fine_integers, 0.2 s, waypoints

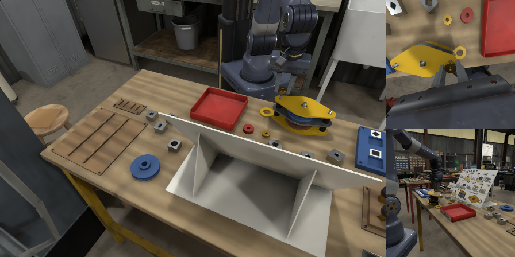R 405 -141 124, 1 -1 -100, -66 -75 0, 26. Camera 916 -630 607, -67 22 -70, 36 93 -6
40539,-14109,12444,29343,-11154,122,2629

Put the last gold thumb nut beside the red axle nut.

40430,-15178,13815,26117,-17378,107,20
